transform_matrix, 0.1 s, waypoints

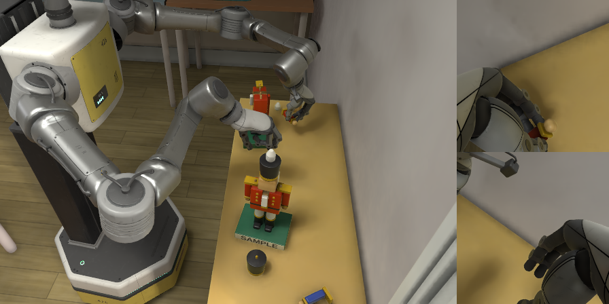R 605 -66 180, 9 11 -99, 98 19 11, 37, tips 14 24 134, 26 78 135, 7 78 135, -11 43 71. L 684 189 91, -31 2 -95, -78 -58 24, 14, tips 16 -35 134, 25 -64 136, 7 -65 135, -11 -47 60. Base. Camera 689 -835 899, -16 70 -70, 98 21 -1
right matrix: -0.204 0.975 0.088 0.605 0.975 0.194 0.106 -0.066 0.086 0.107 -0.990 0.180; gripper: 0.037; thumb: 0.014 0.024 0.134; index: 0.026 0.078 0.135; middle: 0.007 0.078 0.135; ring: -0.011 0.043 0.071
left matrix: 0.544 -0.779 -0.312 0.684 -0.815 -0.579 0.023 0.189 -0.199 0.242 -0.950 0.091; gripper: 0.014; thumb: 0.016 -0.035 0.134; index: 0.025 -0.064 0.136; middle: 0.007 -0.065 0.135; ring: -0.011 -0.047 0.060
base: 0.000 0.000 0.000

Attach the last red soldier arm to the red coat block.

right matrix: -0.395 0.900 0.184 0.604 0.909 0.354 0.221 -0.040 0.134 0.254 -0.958 0.185
left matrix: 0.645 -0.655 -0.392 0.677 -0.752 -0.637 -0.173 0.177 -0.136 0.406 -0.903 0.131; gripper: 0.000; thumb: 0.016 -0.047 0.131; index: 0.024 -0.058 0.133; middle: 0.007 -0.059 0.133; ring: -0.011 -0.046 0.060
